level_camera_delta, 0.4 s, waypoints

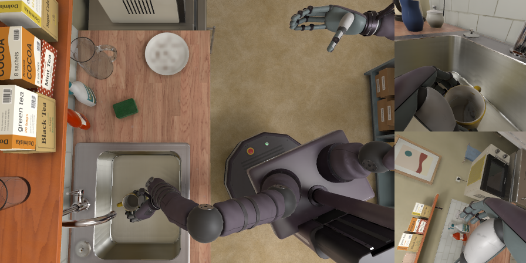R 310 695 334, -84 -12 -54, -54 34 77, 114, tips 15 -24 137, 21 109 141, 4 109 141, -13 110 136, -28 111 118. L -293 1240 -195, -60 77 23, 36 0 93, 67, tips 16 -2 140, 21 -84 141, 4 -85 140, -13 -80 136, -28 -81 120. Camera 2048, 0 100 10, 100 0 0

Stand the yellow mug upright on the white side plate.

R501500500500500500500 L508403528500506500485t500460493i499524495m501514497r501505499l500500500
